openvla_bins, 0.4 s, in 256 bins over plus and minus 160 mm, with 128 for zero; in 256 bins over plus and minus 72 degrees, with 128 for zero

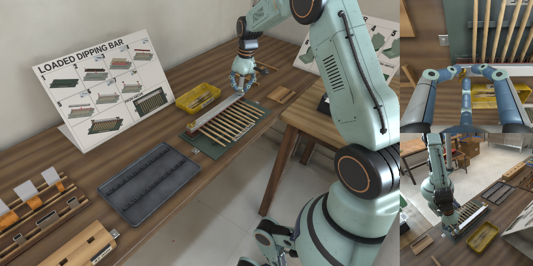R 165 -176 1040, -2 73 68, -96 19 -23, 23, tips 0 -20 147, 17 9 147, -17 10 146. Base. Camera 634, 2 -73 -68

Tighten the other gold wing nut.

126 128 129 128 144 143 41 128 128 128 128 128 128 128 128 128 128 128 128
